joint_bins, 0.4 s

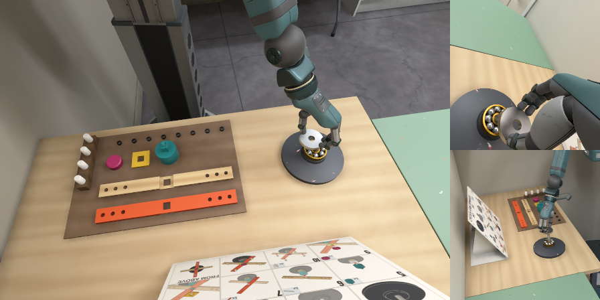R joints -55 67 80 -5 0, 424 554 112, 0 0 -100, 57 82 0, 39, tips 14 21 124, 24 73 125, 6 76 125. Torso joints 820. Base. Camera 774 392 605, -51 -9 -86, -9 99 -5

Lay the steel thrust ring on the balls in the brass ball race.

125 134 114 136 129 63 128 128 128 128 128 128 128 128 128 128 128 128 128
